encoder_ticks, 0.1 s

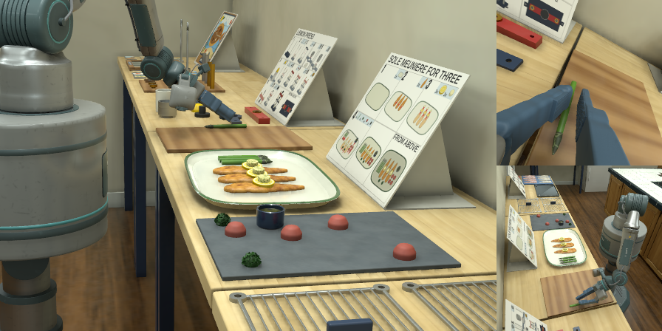R joints -56 60 89 -90 47 -49, 567 464 53, 80 -13 -58, -5 -99 15, 13. Torso joints 261. Base. Camera 9 -1530 430, 29 93 -25, 96 -29 3
1413,2736,3060,1024,2588,1486,13,261,0,0,2048

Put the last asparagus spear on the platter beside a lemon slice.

1414,2739,3056,1028,2589,1484,13,261,0,0,2048
